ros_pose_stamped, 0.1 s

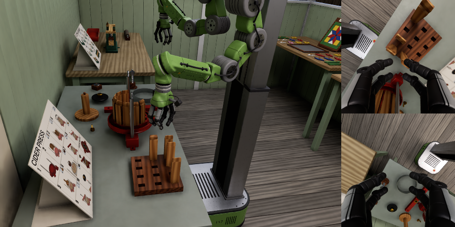R 258 -531 332, 0 0 -100, -53 85 0, 50, tips 18 -33 147, 18 33 147, -18 33 146, -18 -32 146. L 411 314 208, 0 -1 -100, 80 60 0, 23, tips 19 20 146, 18 -19 147, -18 -19 147, -18 19 146. Base. Camera 591 1223 765, -20 -85 -48, -98 20 6
right_pose: {position: {x: 0.2581, y: -0.5312, z: 0.3319}, orientation: {x: 0.276, y: -0.961, z: -0.001, w: 0.001}}
right_gripper: {position: 0.0500}
right_thumb: {thumb_x: 0.0184, thumb_y: -0.0331, thumb_z: 0.1466}
right_index: {index_x: 0.0184, index_y: 0.0329, index_z: 0.1468}
right_middle: {middle_x: -0.0184, middle_y: 0.0330, middle_z: 0.1464}
right_ring: {ring_x: -0.0184, ring_y: -0.0325, ring_z: 0.1463}
left_pose: {position: {x: 0.4106, y: 0.3135, z: 0.2082}, orientation: {x: 0.448, y: 0.894, z: -0.004, w: 0.004}}
left_gripper: {position: 0.0226}
left_thumb: {thumb_x: 0.0187, thumb_y: 0.0195, thumb_z: 0.1462}
left_index: {index_x: 0.0184, index_y: -0.0191, index_z: 0.1466}
left_middle: {middle_x: -0.0184, middle_y: -0.0188, middle_z: 0.1469}
left_ring: {ring_x: -0.0184, ring_y: 0.0187, ring_z: 0.1464}
base: {forward: 0.0000, left: 0.0000, turn_left: 0.000}

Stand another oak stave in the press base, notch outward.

right_pose: {position: {x: 0.2579, y: -0.5308, z: 0.3322}, orientation: {x: 0.276, y: -0.961, z: 0.000, w: 0.002}}
right_gripper: {position: 0.0501}
right_index: {index_x: 0.0184, index_y: 0.0333, index_z: 0.1467}
right_middle: {middle_x: -0.0184, middle_y: 0.0334, middle_z: 0.1464}
right_ring: {ring_x: -0.0184, ring_y: -0.0324, ring_z: 0.1462}
left_pose: {position: {x: 0.4023, y: 0.3869, z: 0.1985}, orientation: {x: 0.246, y: 0.969, z: 0.000, w: -0.002}}
left_gripper: {position: 0.0225}
left_thumb: {thumb_x: 0.0188, thumb_y: 0.0201, thumb_z: 0.1460}
left_index: {index_x: 0.0184, index_y: -0.0196, index_z: 0.1467}
left_middle: {middle_x: -0.0184, middle_y: -0.0185, middle_z: 0.1466}
left_ring: {ring_x: -0.0184, ring_y: 0.0189, ring_z: 0.1464}
base: {forward: -0.0001, left: -0.0001, turn_left: 0.000}
